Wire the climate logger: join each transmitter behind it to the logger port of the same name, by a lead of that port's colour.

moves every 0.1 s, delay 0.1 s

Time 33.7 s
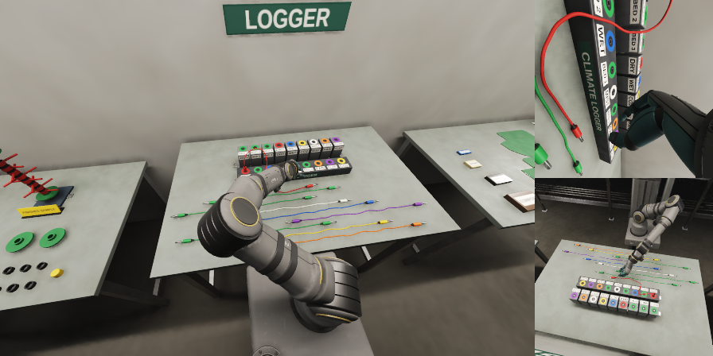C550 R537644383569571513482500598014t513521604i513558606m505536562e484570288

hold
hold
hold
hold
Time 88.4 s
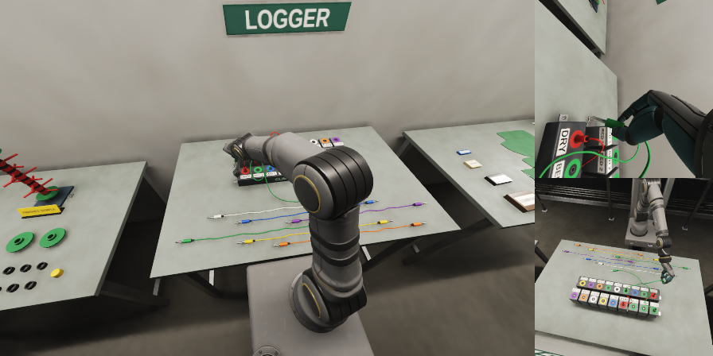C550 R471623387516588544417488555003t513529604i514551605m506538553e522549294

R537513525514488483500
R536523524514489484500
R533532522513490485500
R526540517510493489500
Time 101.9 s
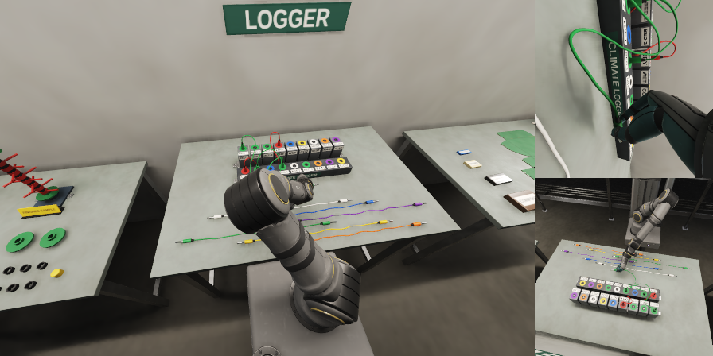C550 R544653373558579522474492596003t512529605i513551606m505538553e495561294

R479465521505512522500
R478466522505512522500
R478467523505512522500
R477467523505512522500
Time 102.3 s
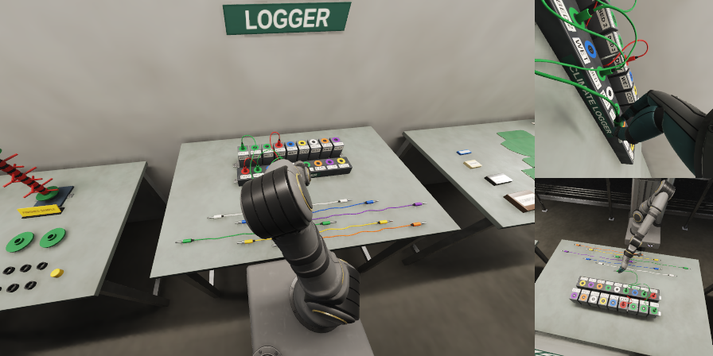C550 R537643380541589519490483598002t512530604i513552606m505537554e503554289

R477468523505512522500
R477469523505512522500
R477469523506512522500
R477469523506512521500
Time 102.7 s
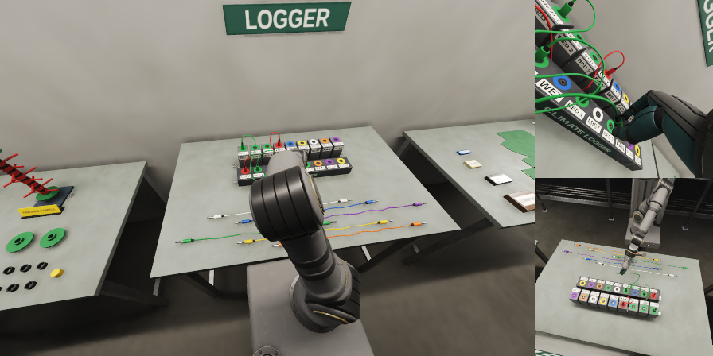C550 R529633387521596520508478597002t512530604i513552606m505537554e506551287

R477469523505512521500
R476470523505512521500i502491497
R476471523505512522500t502508498
R475472524506512522500
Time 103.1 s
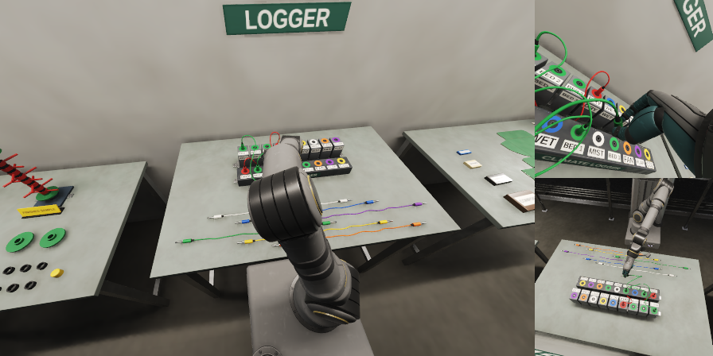C550 R521623394502597525527476593002t512530604i513551606m505537554e506552287

R474474525506512522500t502510497i501490497
R473478526505512522500t502512496i501489496m500500499
R471482527505512522500t502513496i501488496
R470486528505512522500t502514495i502486495
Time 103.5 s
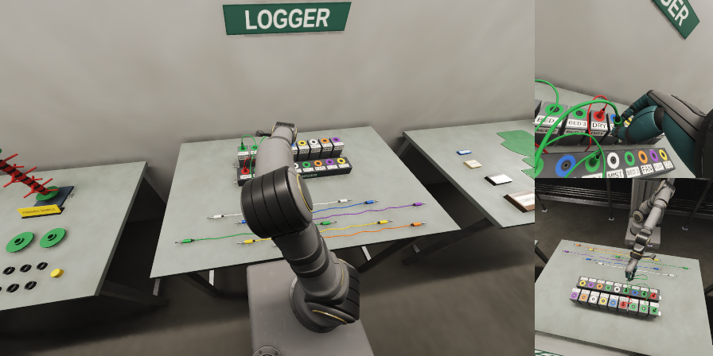C550 R512615402483593531544479587002t513530605i513551606m505538554e503554289

R469491528505512522500t502516495i502485495m500500499
R469495529506512522500
R468501529506512522500t502515495
R468505530506512522500
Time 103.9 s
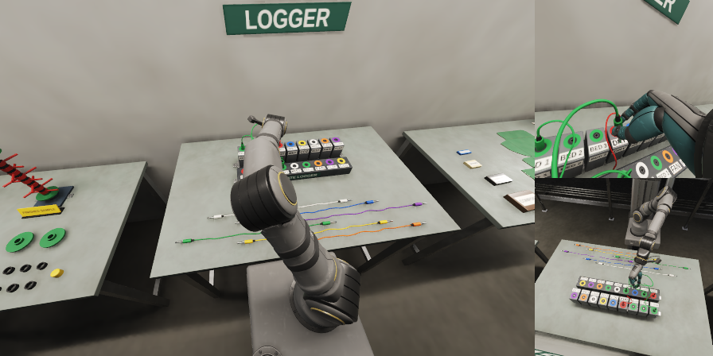C550 R502612411466585540560487579002t513530605i513551606m505538553e498559294

R466512531505512521500
R466519531505511520500
R470528527503508514500
R476535521
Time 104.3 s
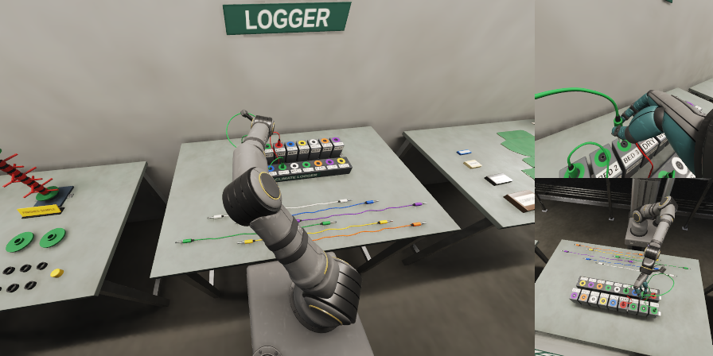C550 R490615421454574549571497570002t513530605i513551606m505538553e493567300

R486533513501502504500
R493526507t502510496i502488496
R498516503t501507498i501492498
Rm500500501
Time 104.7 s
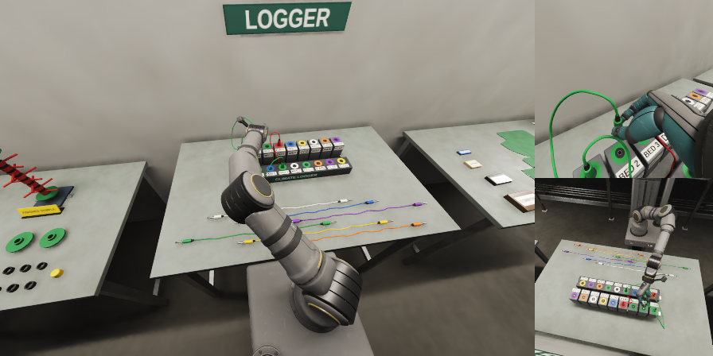C550 R485625426452571551573500568002t513530605i513551606m505538553e490576306

hold
hold
hold
hold
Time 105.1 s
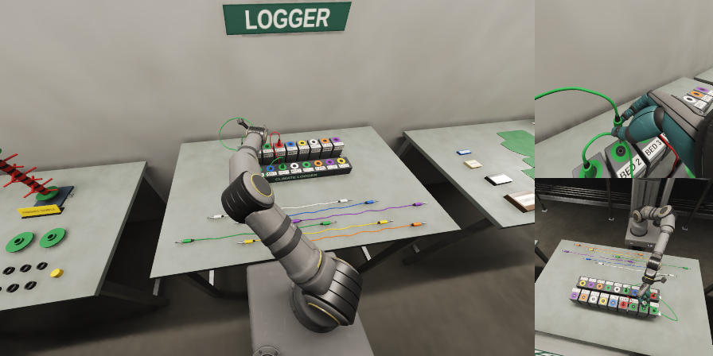C550 R485627426452571552573500568002t513530605i513551606m505537554e490576306

hold
hold
hold
hold
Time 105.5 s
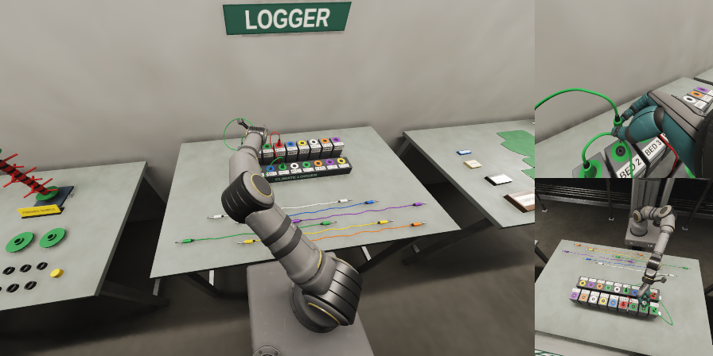C550 R485627426452571552573500568002t513530605i513551606m505537554e490576306

hold
hold
hold
hold
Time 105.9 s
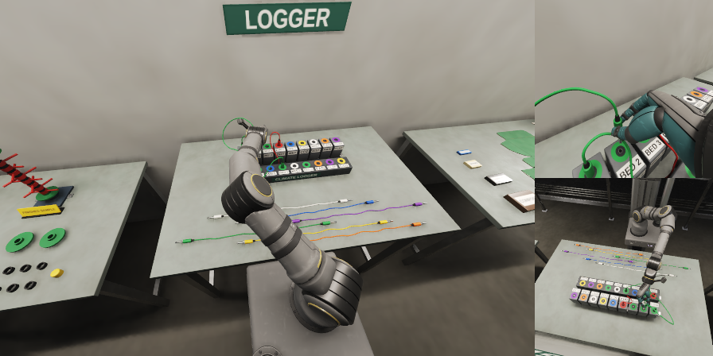C550 R485627426452571552573500568002t513530605i513551606m505537554e490576306

R500505499
R500511498
R500515498i502491497m500500501
R500516499
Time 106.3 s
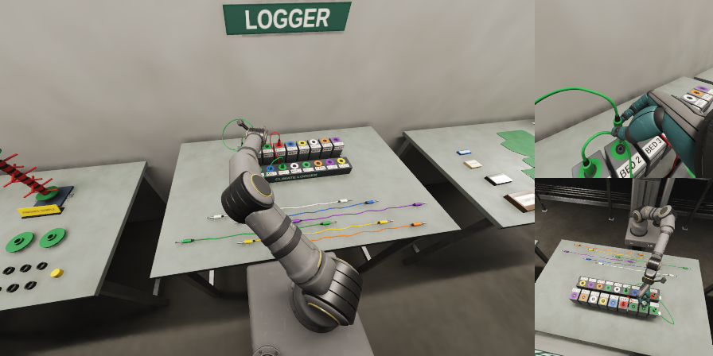C550 R485628426452571552573500568002t513530605i513551606m505537554e490577306

R500513499
R500511500
R500508500
R501507500
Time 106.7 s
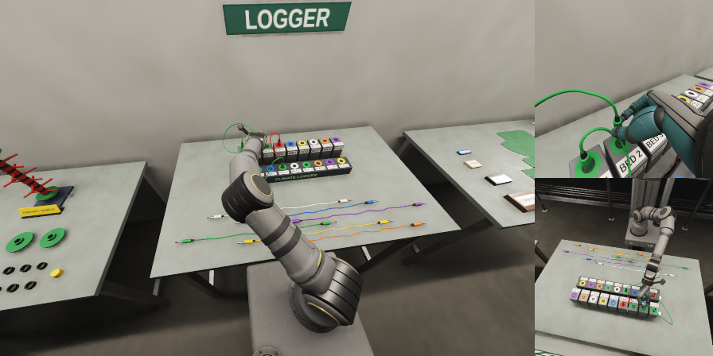C550 R485633425452571552573500568002t513529605i514551606m505537554e490577307

R501505500
hold
hold
hold
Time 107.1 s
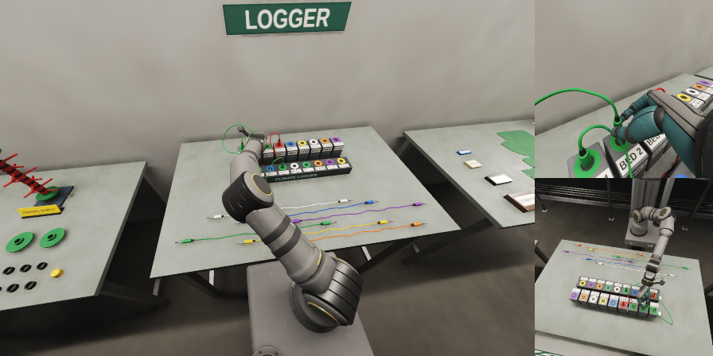C550 R485634425452571552573500568002t513529605i514551606m505537554e490578307

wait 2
R502501499t501513496i501486496m500500501
R502502498t502519492i503480492
R502505498t502521491i503478491m500500499
R501507498i504478491
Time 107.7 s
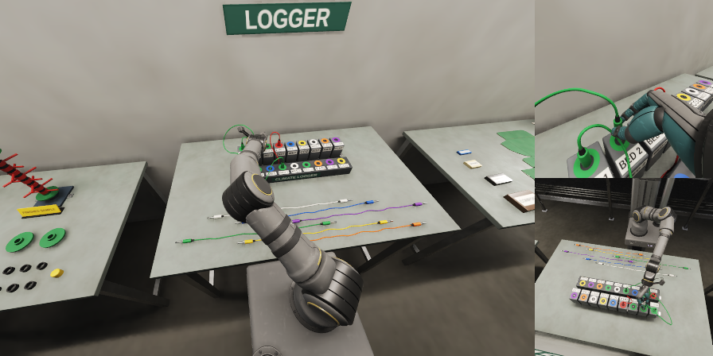C550 R485635425452571552573500568002t512530605i513551606m505537555e490578307

R501509499m500500498
R500511500
R500514500t503522491i503476489
R499516500t503526488i504472486
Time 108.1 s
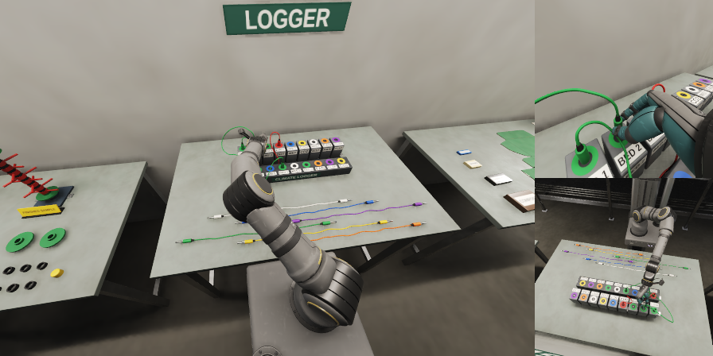C550 R485637425452570552573500568001t513531604i514551606m505537553e490578308

R499516500t504530485i506469483
R499518499t504533482i506466480
R499520500t504536478i507463476
R499519500t505539475i508461472
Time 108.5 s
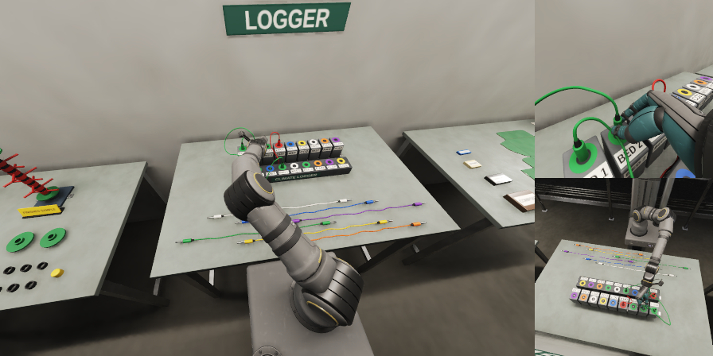C550 R485640425452570553573499568000t514531604i514551606m505537553e490579309

hold
Rt505538476i508461473
R499506500t502528485i505469483m500500502
R500502500t499507496i501489495m500500504
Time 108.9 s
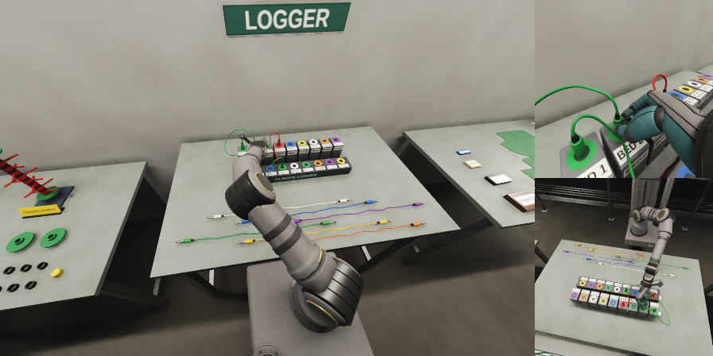C550 R485642425452570553573499568000t515532604i514551606m505537553e490579310

R500501500t498491500i499505499m500499508
Rt498489500i499507499
Rt498489501i499507500
Rt498491500i499504500m500500502
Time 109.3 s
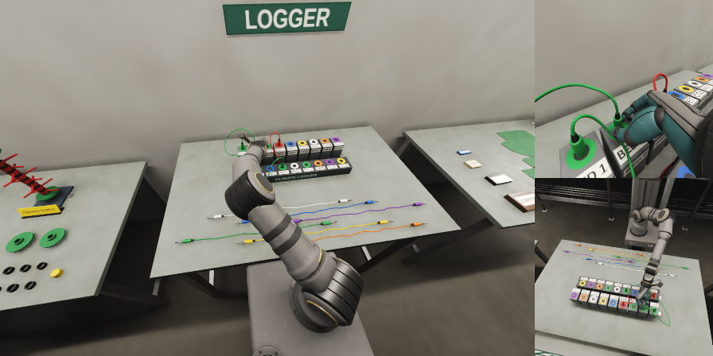C550 R485642425452571552573500568007t514526604i513555605m506536560e490579309

Rt498494500i499501500
Ri500499500
hold
R502498499t499500500
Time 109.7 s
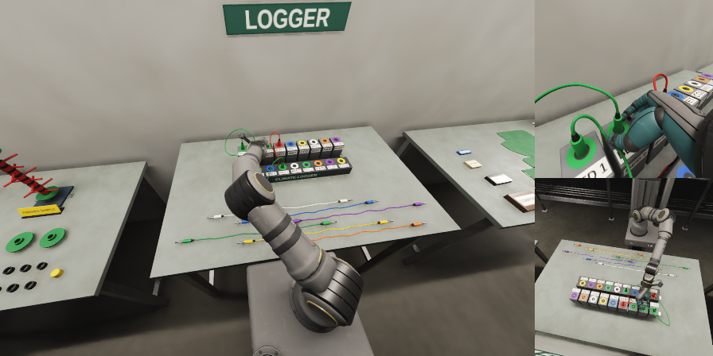C550 R485642425452571552573500568017t512517604i513558605m506536562e490579309

R508493494t499501501
R515485488t499502501
R522471481499500500500
R525461477497501501500t500502500
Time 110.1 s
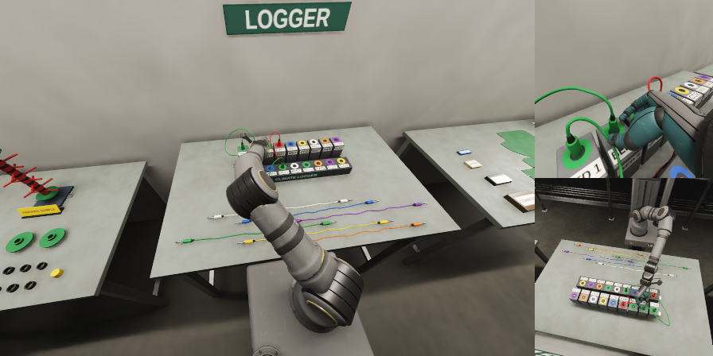C550 R488639422452571552573500568016t512518605i513558605m506536562e492576308

R523456478491503502500t501502499e497480473
R518458481485507503500e486496477
R509464481480509504500t501501500e482506484
R502471480478511504500
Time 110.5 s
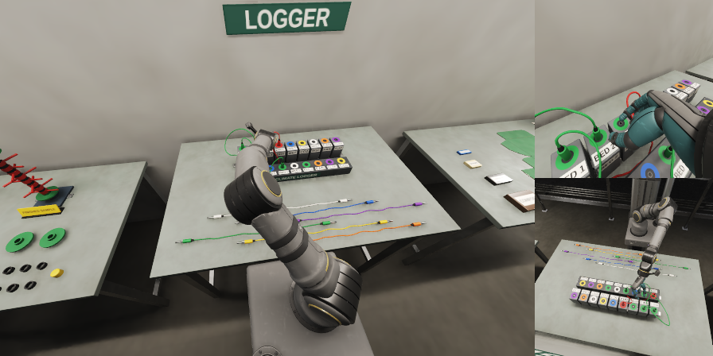C550 R494627416452574546575508565014t512521604i513558605m506536562e493568302

R497480476477512503500
R493488474477512503500
R490495473476512502500
R487500473476512502500
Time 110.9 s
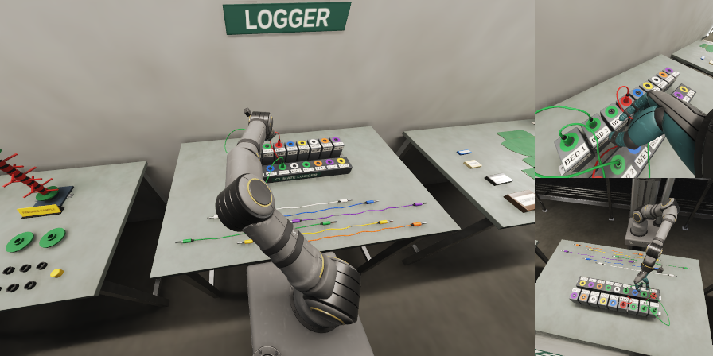C550 R493621408454582533582526551014t513521605i513558605m506536562e489570299

R486504473477512502500
R485506474477513501500
R484507474477513501500
R483508474477514501500
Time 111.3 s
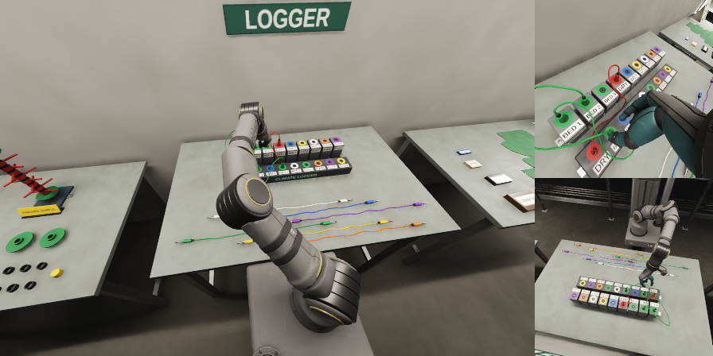C550 R488622399455588518587538532014t513521605i513558605m506536562e489572301

R484509474478514501500
R484509474479515500500
R484509474479515500500
R484509474479516500500
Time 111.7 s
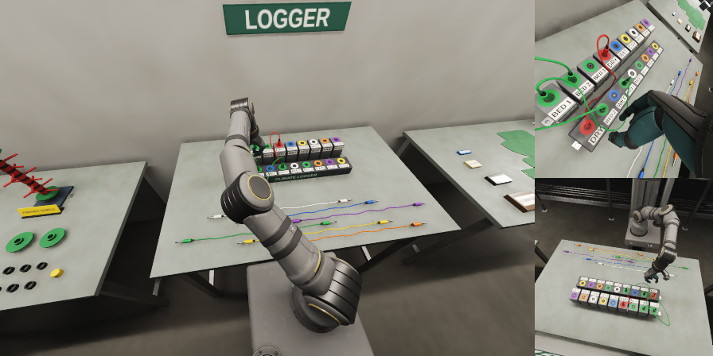C550 R483625390456590504590543508014t513521605i513558605m506536562e490576305

R483509474479516500500
R483509474480517500500
R484509474481517500500
R484509474481518500500
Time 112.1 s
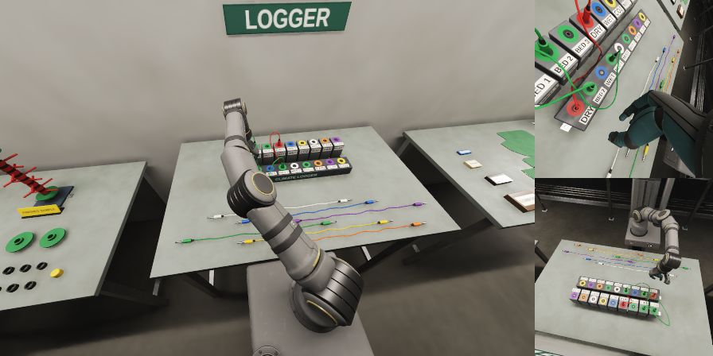C550 R477628382456590492589542482014t513521605i513558605m506536562e491580311

R484509473482518500500
R484510473482519500500
R484509473483520500500e506502506
R485510473483520501500e508496505
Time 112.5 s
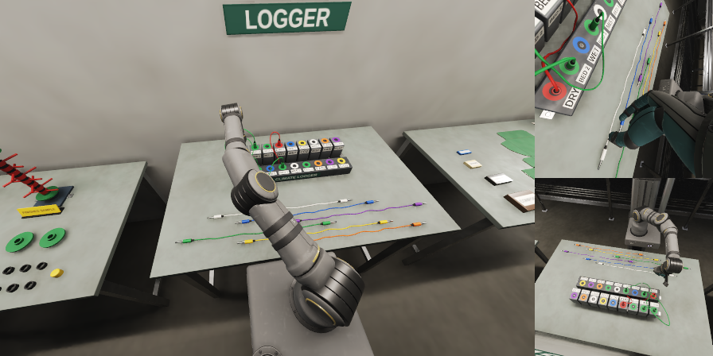C550 R471631373454587484583536457014t513521605i513558605m506536562e492584314

R485510474484520501500e508492503
R485511474484520501500e505494500
R485513474485521501500e501494498
R486514475485521502500
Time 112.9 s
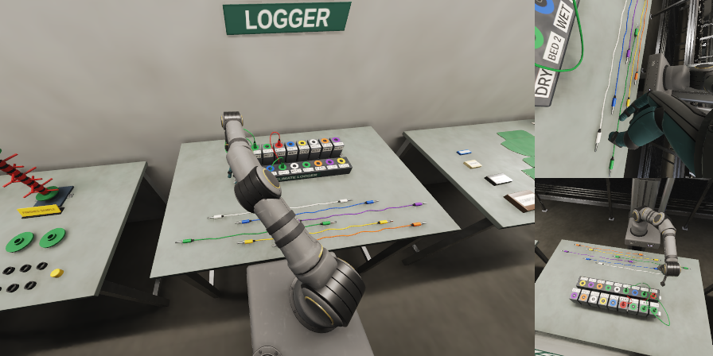C550 R466635365449584480570527434014t513521605i513558605m506536562e494582315

R486516475486522502500
R487517476486522503500
R487518477487522503500
R488519478487522504500
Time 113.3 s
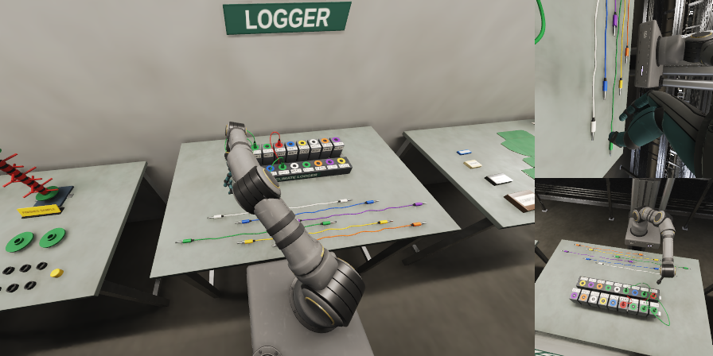C550 R461639357442579480552517416014t513521605i513558605m506536562e494580314

R489521478487522504500
R489523479488522504500
R489527479489521504500
R489530479490518504500
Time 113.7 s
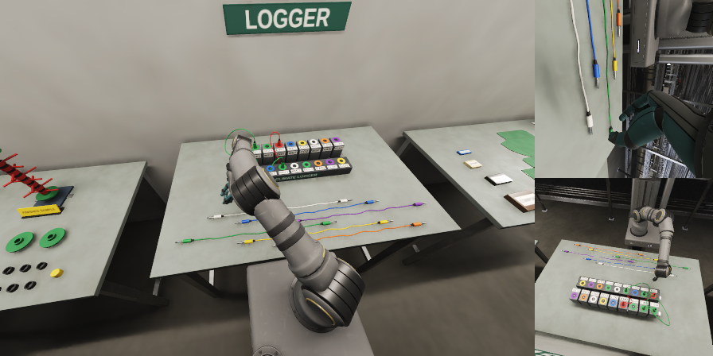C550 R457646350435574485529506405014t513521605i513558605m506536562e493578312

R490528481493513503500
R492524485
R495515490
hold
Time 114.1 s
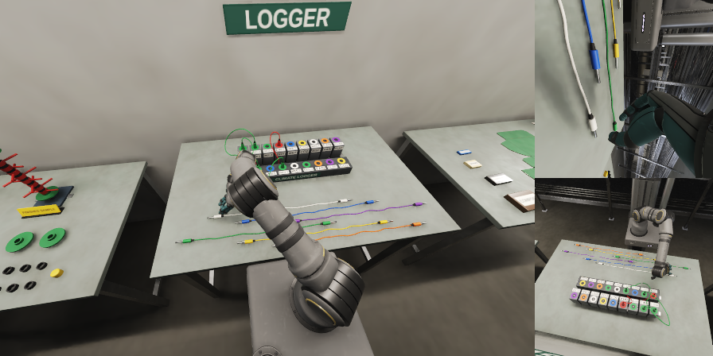C550 R453655345431571489516500401014t513521605i513558605m506536562e492578311

hold
hold
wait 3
R498508500500501501500e496506500
R495516500500502501500
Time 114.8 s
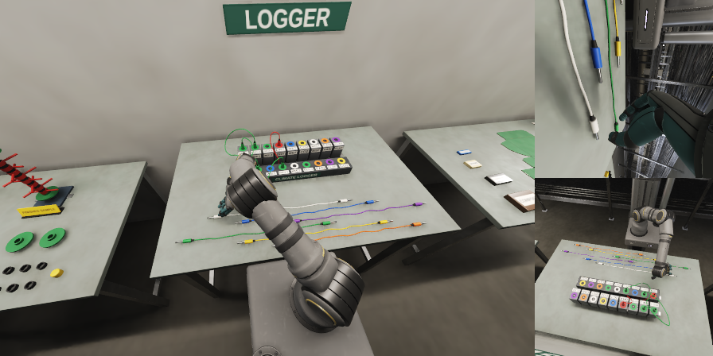C550 R453656344431571489516500401014t513521605i513558605m506536562e492578310

R492526499500503500500
R492530500500504500500
R494529500
R497523500
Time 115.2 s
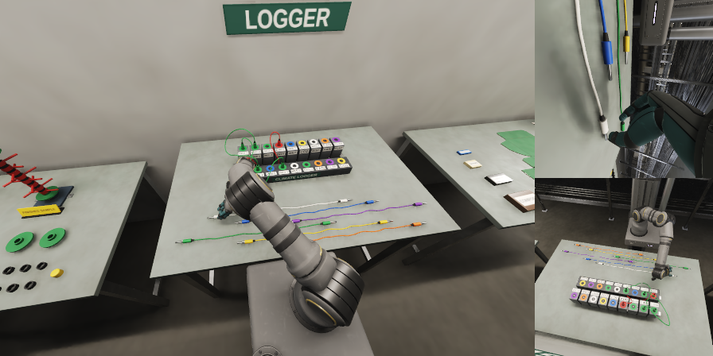C550 R451663344430571491513500401014t513521605i513558605m506536562e490583311

R499514500
R501507500
hold
Rt501503500i500498500
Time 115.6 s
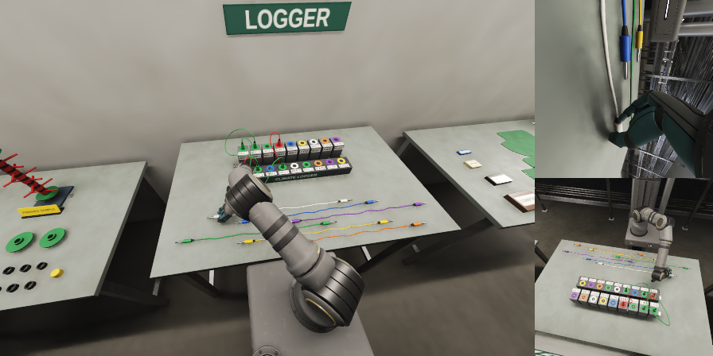C550 R450668344430571492511500401014t512521605i513558605m506536562e489586313

Rt501505500i500496500
hold
R500501500t501505500i500495500
Rt501505500i501495500
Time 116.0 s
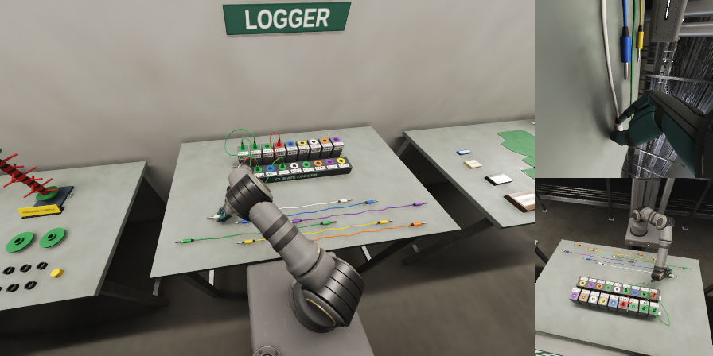C550 R450668344430571492511500401009t512524605i512556605m506536562e489586313

Rt501505500i501494500
Rt501505500i501493500
Rt501506500i501492500
R500502501i501491499
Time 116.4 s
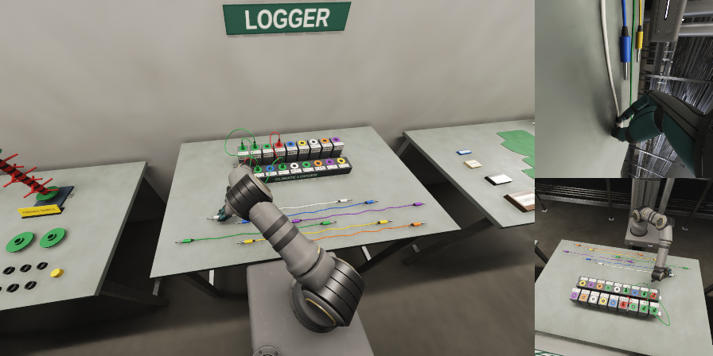C550 R450668344430571492511499401003t512529605i512554607m506536562e489586313

Rt501505498i502491497
Rt501510496i502486495m500500498
Rt502514494i503482493m500500497
hold
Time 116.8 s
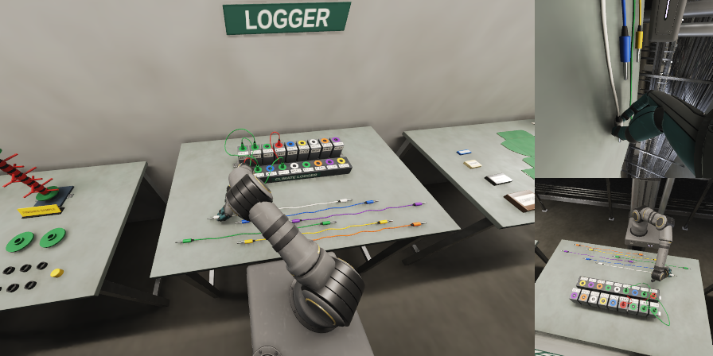C550 R450668344430571491512499401001t512531605i513552606m506536561e489586313

Rm500500497
hold
Rm500500497
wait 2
R504494503m500500498
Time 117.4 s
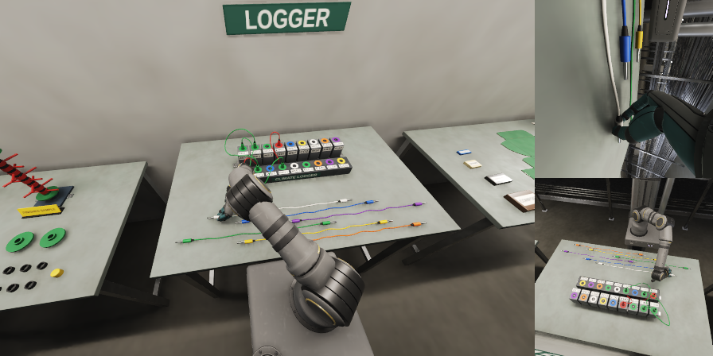C550 R450668344430571491512499401001t513531604i513552606m506537556e489586313

R508485507
R515472511504497499500
R520463514507493498500t501510497i502487496m500501498
R522462516512489496500t500506498i501491497e503480490
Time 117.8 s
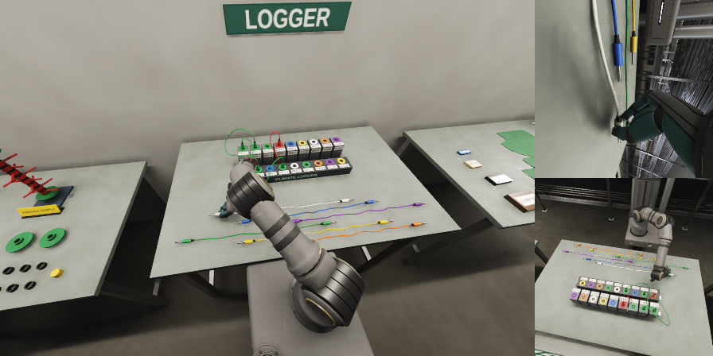C550 R452663346430571492513501401001t513530604i513551606m506537555e491584312

R522466517515486494500t500507498m500501499
R522470517517484494500m500500501
R523473517518483494500
R524476518518482493500i501492498
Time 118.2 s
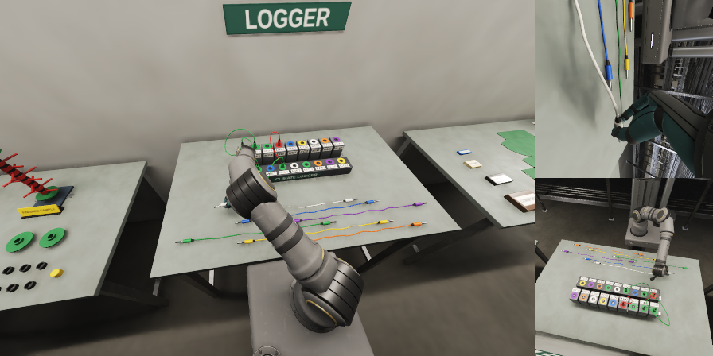C550 R459653351436576494528516405003t512529605i513551606m506538554e491577309

R525478518518482493500t501509498
R525479519518483493500
R526481520518483493500
R527482520518483493500
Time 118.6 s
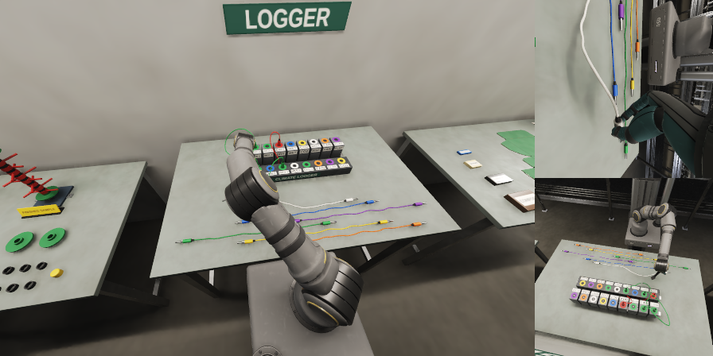C550 R467646357442582498546531417002t512530605i513552606m506538554e492573306

R527483520518483493500
R528483519518483493500
R527483519518483493500
R527483519518482493500
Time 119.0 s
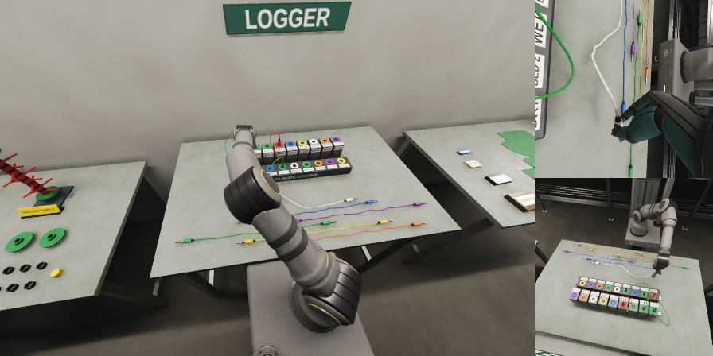C550 R476641363448586504563541434002t512530605i513552606m506538554e493569302

R527483520518482493500
R528483520518482494500
R528483520518483494500e503487484
R528483520518483494500
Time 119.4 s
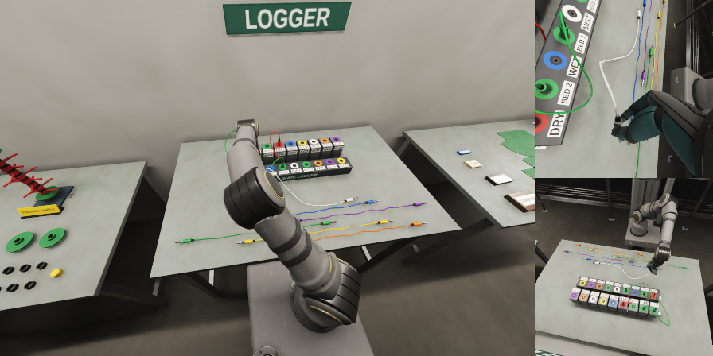C550 R484636370453587511577547457002t512530605i513552606m506538554e494565298

R528483519518483493500
R528483519519483493500
R528484519519483493500i502490497
R528485519518483493500
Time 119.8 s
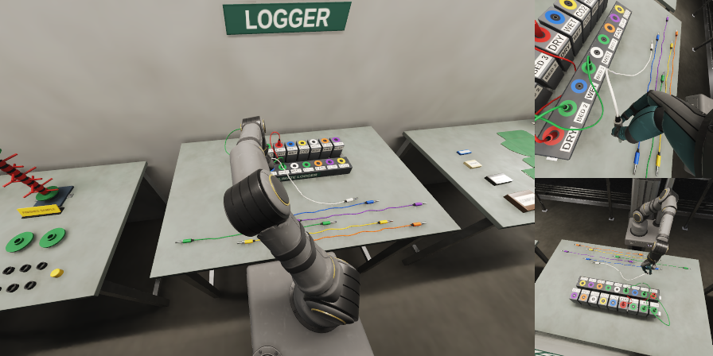C550 R493631376456587520586548482002t512530605i513552606m506538554e496560293

R528486520518483493500
R529488521518483493500
R529489521518483493500i501491497
R530491521518483493500
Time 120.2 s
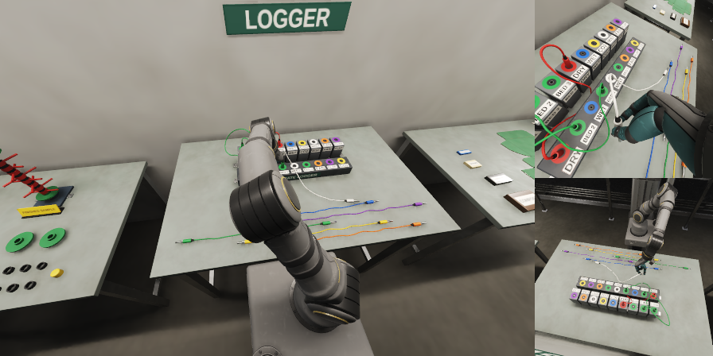C550 R502627382458586529590542507002t512530605i513551606m506538554e499556289

R530493521519483493500
R530495521519483494500
R531497521519483494500t501509497i501490497
R531499521518483494500t502508498i501491498
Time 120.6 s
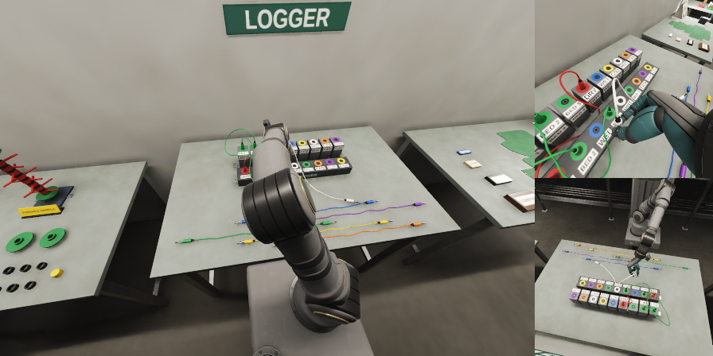C550 R511625389457582538589532532002t512530605i513551606m506538554e504553287

R531502521518483493500t502509497
R531504521518483493500
R531506521518484494500i502489497
R530507520516486494500t500510497i502487496m500500499
